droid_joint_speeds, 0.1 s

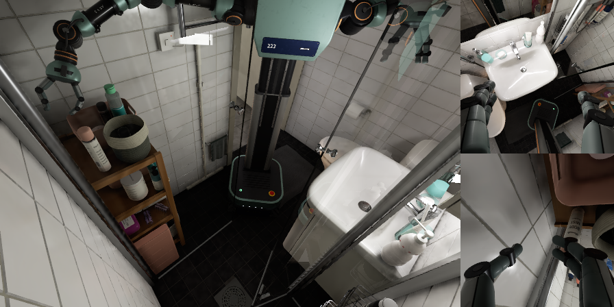R joints -42 110 52 -12 36 -8, 547 -763 1196, 67 -8 -74, -41 78 -46, 47, tips 0 -32 145, 12 32 147, -12 31 147. L joints 39 112 144 -67 84 -24, 337 327 1368, 41 6 -91, 28 -96 7, 126, tips 0 75 145, 12 -74 147, -12 -74 147. Torso joints 857. Camera 1088 -170 1637, -69 -3 -73, -10 99 5

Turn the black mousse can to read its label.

[0.07, 0.03, 0.46, 0.91, -0.58, -0.40, 0.63, 0.000, 0.000, 0.000, 0.000, 0.000, 0.000, 0.000, 0.000, 0.000, -0.02, 0.02, 0.00, 0.00, -0.03, -0.01, 0.00, 0.000, 0.000, 0.000, 0.000, 0.000, 0.000, 0.000, 0.000, 0.000, 0.000]
